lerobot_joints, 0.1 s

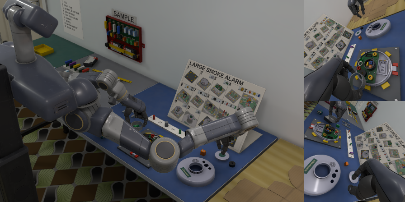R joints 67 76 -64 46 99 -94 -82, 497 -493 112, 0 0 -100, 50 86 0, 7, tips 15 31 125, 16 62 125, 6 44 74, -10 40 66, -21 39 60. L joints 8 58 -74 99 38 -77 33, 419 -114 84, 0 0 -100, -68 73 0, 29, tips 14 -17 125, 15 -78 125, 6 -44 66, -10 -41 59, -22 -41 54. Torso joints 551. Base. Camera -545 -1124 1070, 61 59 -53, 69 -73 -1
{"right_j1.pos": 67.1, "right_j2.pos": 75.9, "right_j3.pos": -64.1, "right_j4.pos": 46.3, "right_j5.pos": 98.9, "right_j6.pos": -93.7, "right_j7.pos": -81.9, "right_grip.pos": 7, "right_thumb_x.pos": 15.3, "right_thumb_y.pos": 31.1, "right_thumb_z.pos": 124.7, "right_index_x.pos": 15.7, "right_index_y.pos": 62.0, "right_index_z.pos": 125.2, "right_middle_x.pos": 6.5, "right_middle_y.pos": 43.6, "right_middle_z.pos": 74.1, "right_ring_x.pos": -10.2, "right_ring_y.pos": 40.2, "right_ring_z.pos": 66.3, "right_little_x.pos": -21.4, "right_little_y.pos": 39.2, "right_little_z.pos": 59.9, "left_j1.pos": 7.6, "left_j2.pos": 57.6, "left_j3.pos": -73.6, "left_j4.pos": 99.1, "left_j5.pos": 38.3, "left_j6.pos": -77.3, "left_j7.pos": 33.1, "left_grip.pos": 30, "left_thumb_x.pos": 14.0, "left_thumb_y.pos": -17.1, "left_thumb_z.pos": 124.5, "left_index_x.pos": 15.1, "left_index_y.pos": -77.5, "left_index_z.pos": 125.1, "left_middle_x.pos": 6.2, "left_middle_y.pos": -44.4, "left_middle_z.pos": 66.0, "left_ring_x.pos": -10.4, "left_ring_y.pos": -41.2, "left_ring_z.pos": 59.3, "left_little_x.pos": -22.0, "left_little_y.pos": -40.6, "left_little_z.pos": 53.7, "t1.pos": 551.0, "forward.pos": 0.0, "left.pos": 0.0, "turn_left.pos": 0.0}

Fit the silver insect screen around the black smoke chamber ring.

{"right_j1.pos": 67.2, "right_j2.pos": 76.0, "right_j3.pos": -64.1, "right_j4.pos": 46.4, "right_j5.pos": 98.9, "right_j6.pos": -93.8, "right_j7.pos": -81.8, "right_grip.pos": 7, "right_thumb_x.pos": 15.2, "right_thumb_y.pos": 31.7, "right_thumb_z.pos": 125.0, "right_index_x.pos": 15.6, "right_index_y.pos": 62.4, "right_index_z.pos": 125.3, "right_middle_x.pos": 6.4, "right_middle_y.pos": 43.6, "right_middle_z.pos": 73.9, "right_ring_x.pos": -10.2, "right_ring_y.pos": 40.2, "right_ring_z.pos": 66.4, "right_little_x.pos": -21.1, "right_little_y.pos": 39.0, "right_little_z.pos": 60.2, "left_j1.pos": -1.2, "left_j2.pos": 59.6, "left_j3.pos": -72.5, "left_j4.pos": 92.4, "left_j5.pos": 37.9, "left_j6.pos": -74.8, "left_j7.pos": 34.3, "left_grip.pos": 14, "left_thumb_x.pos": 14.1, "left_thumb_y.pos": -23.0, "left_thumb_z.pos": 123.8, "left_index_x.pos": 16.1, "left_index_y.pos": -72.5, "left_index_z.pos": 124.8, "left_middle_x.pos": 6.2, "left_middle_y.pos": -44.5, "left_middle_z.pos": 66.0, "left_ring_x.pos": -10.6, "left_ring_y.pos": -41.4, "left_ring_z.pos": 59.1, "left_little_x.pos": -21.6, "left_little_y.pos": -40.5, "left_little_z.pos": 53.5, "t1.pos": 550.0, "forward.pos": 0.0, "left.pos": 0.0, "turn_left.pos": 0.0}
